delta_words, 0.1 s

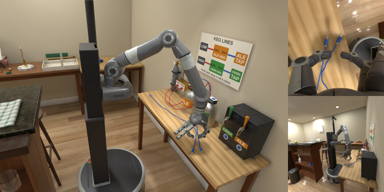R 367 760 890, -2 98 -22, -100 -3 -4, 24, tips 0 -25 157, 30 125 157, 0 23 160, -30 125 157. Base. Camera 1610, 2 47 88, 100 -4 0

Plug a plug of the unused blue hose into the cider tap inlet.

R left 1 down 8 near 1 cw 1 open 1t500499500i500500499m500500500r500500500
